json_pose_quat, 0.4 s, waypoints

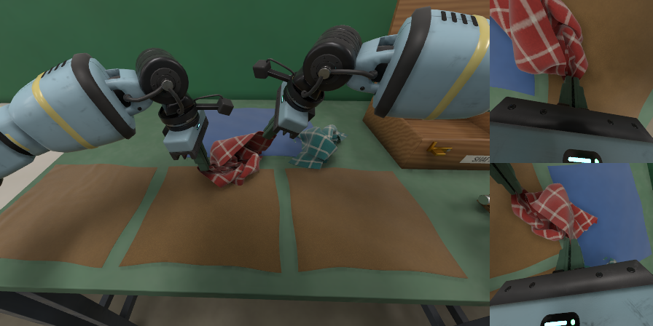R 623 -56 967, 37 35 -86, 93 -15 34, 2. L 568 95 916, 9 -17 -98, -99 9 -10, 2. Base. Head 0 42. Camera 224 0 1229, 74 0 -67, 0 -100 0
{"right": {"position": [0.623, -0.056, 0.967], "rotation": [0.002, -0.709, -0.653, -0.265], "gripper": 0.002}, "left": {"position": [0.568, 0.095, 0.916], "rotation": [0.026, 0.666, -0.739, 0.094], "gripper": 0.002}, "base": [0.000, 0.000, 0.000], "head": [0.000, 0.733]}

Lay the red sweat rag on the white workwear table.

{"right": {"position": [0.621, -0.063, 0.974], "rotation": [-0.001, -0.709, -0.654, -0.262], "gripper": 0.003}, "left": {"position": [0.578, 0.101, 0.934], "rotation": [0.021, 0.674, -0.730, 0.115], "gripper": 0.003}, "head": [-0.003, 0.732]}
